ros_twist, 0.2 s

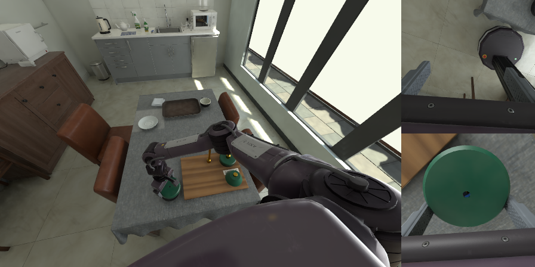R 445 19 78, 0 0 -100, -65 76 0, 105. L 292 417 578, 0 0 -100, 0 -100 0, 110. Base. Head -26 49. Camera 126 -30 809, 59 -29 -75, -43 -90 0

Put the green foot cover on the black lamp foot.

right_twist: {linear: {x: 0.001, y: 0.015, z: -0.009}, angular: {x: -0.01, y: 0.00, z: 0.05}}
right_gripper: {position: 0.095}
left_twist: {linear: {x: 0.000, y: -0.002, z: 0.001}, angular: {x: 0.00, y: 0.00, z: 0.00}}
left_gripper: {position: 0.110}
cmd_vel: {linear: {x: 0.000, y: 0.000}, angular: {z: 0.00}}
head: {pan: 0.00, tilt: 0.00}
